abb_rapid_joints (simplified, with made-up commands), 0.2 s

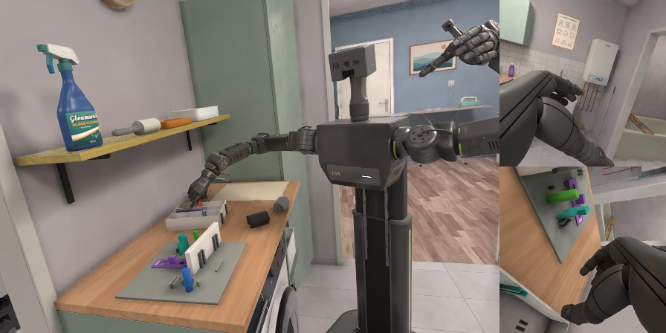R joints 109 102 -113 110 67 -40 -26, 458 -532 123, 29 -50 -82, 86 52 -1, 28, tips 12 11 105, 13 67 106, 5 37 62, -8 34 55, -18 33 50. L joints 44 98 11 125 80 -62 99, 412 328 543, 74 -54 -40, -67 -66 -34, 81, tips 13 10 103, 18 -89 104, 3 -89 105, -11 -90 102, -24 -88 86. Torso joints 760. Base. Camera 1039 483 521, -65 -72 -23, -72 69 -12
T_ROB_R: MoveAbsJ [108.6,102.4,-113.3,109.7,66.9,-39.8,-26.4], v10, fine, tool0;
T_ROB_R: g_MoveTo 28.4;
T_ROB_R: Set_thumb [12.1,11.0,104.7];
T_ROB_R: Set_index [12.5,67.5,105.9];
T_ROB_R: Set_middle [5.3,36.5,62.2];
T_ROB_R: Set_ring [-8.1,33.7,55.4];
T_ROB_R: Set_little [-17.9,32.6,50.2];
T_ROB_L: MoveAbsJ [44.5,98.0,11.2,124.7,80.2,-62.5,98.6], v10, fine, tool0;
T_ROB_L: g_MoveTo 80.6;
T_ROB_L: Set_thumb [12.7,10.3,103.3];
T_ROB_L: Set_index [17.8,-89.0,104.3];
T_ROB_L: Set_middle [3.3,-89.5,105.3];
T_ROB_L: Set_ring [-10.6,-90.1,102.1];
T_ROB_L: Set_little [-23.7,-87.9,85.8];
Set_torso [759.6];
Set_base [0.0,0.0,0.0];

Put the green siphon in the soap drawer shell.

T_ROB_R: MoveAbsJ [107.5,91.4,-115.8,113.9,48.6,-44.4,0.7], v300, fine, tool0;
T_ROB_R: g_MoveTo 28.3;
T_ROB_R: Set_thumb [12.2,11.1,104.7];
T_ROB_R: Set_index [12.6,68.1,105.9];
T_ROB_R: Set_middle [5.3,37.1,62.6];
T_ROB_R: Set_ring [-8.2,33.6,55.4];
T_ROB_R: Set_little [-17.2,32.6,49.5];
Set_base [-0.2,0.1,0.0];
